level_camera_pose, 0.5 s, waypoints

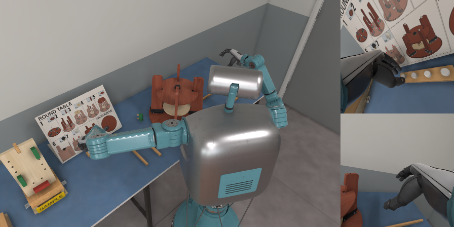R 340 837 1326, -59 74 31, -14 -47 87, 81, tips 15 -2 124, 21 95 126, 4 94 125. L -455 1169 900, 0 100 0, 95 0 -30, 20, tips 15 -29 124, 21 -65 126, 4 -64 126. Base. Camera 1216, 1 70 72, 100 -2 0
R585709582441574531486453587081t500500500i500500500m500500500 L386792475500600500595500470020t500500500i500500500m500500500 B500500500

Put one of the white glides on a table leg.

L386798475500600500595500470020i500499500
